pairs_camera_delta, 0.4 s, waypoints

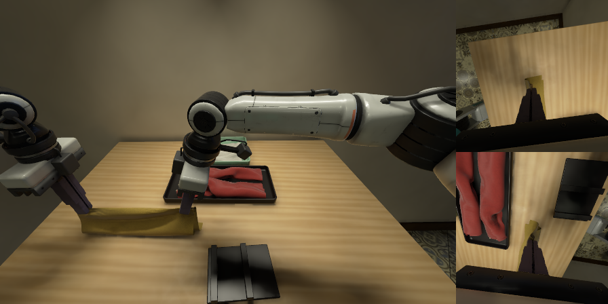R -105 137 433, -30 77 56, 2 59 -80, 2. L -361 138 436, 0 81 59, -1 -59 81, 2. Base. Head 0 34. Camera 452, 0 -82 -57

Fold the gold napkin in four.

R: position x=+1 y=+14 z=-4 rotation rx=+0.4 ry=+0.0 rz=+0.1 grip=-2 | L: position x=-1 y=+14 z=-4 rotation rx=+0.9 ry=+0.0 rz=+0.0 grip=-2 | base forward=+0 left=+0 turn_left=+0.0 | head pan=+0.1 tilt=+0.1
